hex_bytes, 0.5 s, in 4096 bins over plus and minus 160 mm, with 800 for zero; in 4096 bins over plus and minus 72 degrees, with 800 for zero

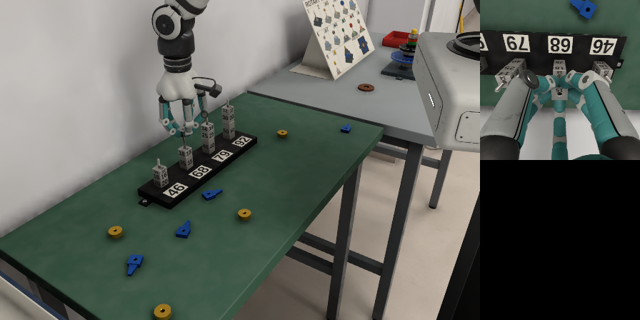R -140 473 902, 0 100 0, -100 0 -6, 20, tips 0 -16 146, 13 -6 145, 10 15 146, -13 17 147, -18 -5 146. Base. Camera 599, -1 53 85, 100 2 0

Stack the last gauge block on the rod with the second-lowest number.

7F6802836800800800F737F37F380480E7FE8038008008008047F57F0801811801800800800
